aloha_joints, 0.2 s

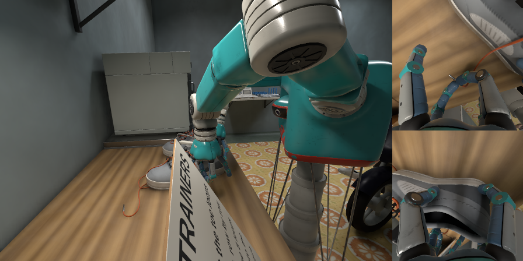R joints 97 4 -85 80 86 -55 -75, 370 195 58, 8 39 -92, -99 15 -3, 84, tips 0 -51 123, 55 0 123, 0 46 123, -58 0 123. L joints 101 86 -114 130 -87 62 9, 343 340 61, 0 0 -100, 65 -76 0, 0, tips 0 6 111, 75 0 122, 0 -7 112, -75 0 122. Torso joints 456. Base. Camera 207 803 364, 31 -90 -30, -95 -32 -3
[1.763, 1.499, -1.987, 2.266, -1.527, 1.080, 0.149, 0.00, 0.000, 0.006, 0.111, 0.075, 0.000, 0.122, 0.000, -0.007, 0.112, -0.075, 0.000, 0.122, 1.687, 0.072, -1.484, 1.391, 1.502, -0.962, -1.314, 0.66, 0.000, -0.051, 0.123, 0.055, 0.000, 0.123, 0.000, 0.046, 0.123, -0.058, 0.000, 0.123, 0.456, 0.000, 0.000, 0.000]

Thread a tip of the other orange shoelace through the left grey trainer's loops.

[1.737, 1.487, -1.994, 2.259, -1.553, 1.058, 0.158, 0.00, 0.000, -0.002, 0.105, 0.075, 0.000, 0.122, 0.000, 0.007, 0.100, -0.075, 0.000, 0.122, 1.678, 0.073, -1.485, 1.390, 1.501, -0.953, -1.320, 0.55, 0.001, -0.018, 0.116, 0.008, -0.002, 0.110, 0.012, 0.003, 0.108, -0.023, -0.002, 0.120, 0.456, 0.000, 0.000, 0.000]
